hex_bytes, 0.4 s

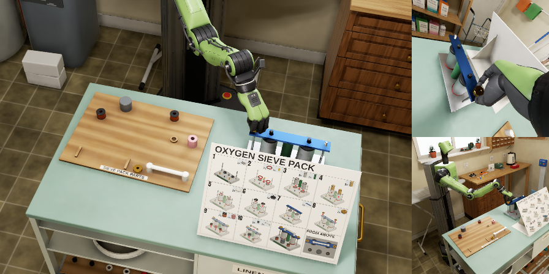R 215 1346 1142, 0 100 0, 50 0 -87, 12, tips 11 28 125, 20 65 126, 7 45 70, -10 42 62. Base. Camera 1500, 3 78 63, 100 -4 0

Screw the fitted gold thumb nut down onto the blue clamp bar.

800800800800800800D5280573282F7D98CD82D800800800800800800800800800
